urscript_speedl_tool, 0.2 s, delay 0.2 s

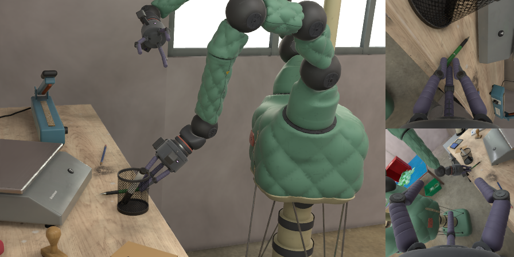R -95 311 1724, 19 38 -91, -98 1 -20, 102. L -112 618 1373, -70 65 -29, -60 -76 -25, 14. Camera 1516, 2 31 95, 100 -5 0

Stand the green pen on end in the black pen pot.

speedl(in_tool([0.001, -0.002, 0.000, 0.00, 0.00, 0.00]), a=5) # right
rq_move(0) # right
speedl(in_tool([0.009, 0.141, -0.116, 0.01, 0.06, -0.69]), a=5) # left
rq_move(255) # left
